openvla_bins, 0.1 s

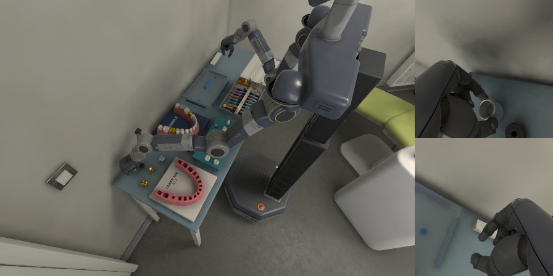R 118 -513 1338, 0 54 84, -82 -48 31, 9, tips 14 29 125, 16 64 126, 6 44 74, -10 41 66, -21 39 59. L -370 151 1075, 0 54 84, 95 -26 16, 14, tips 15 -26 124, 15 -66 125, 6 -44 71, -10 -40 63, -21 -39 57. Base. Camera 1025, 0 -54 -84

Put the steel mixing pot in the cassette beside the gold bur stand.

128 128 128 128 128 128 25 128 128 128 128 128 128 128 128 128 128 128 128 128 128 128 128 126 124 128 128 128 0 128 128 128 128 128 128 128 128 128 128 128 127 128 128 128 128 128 128
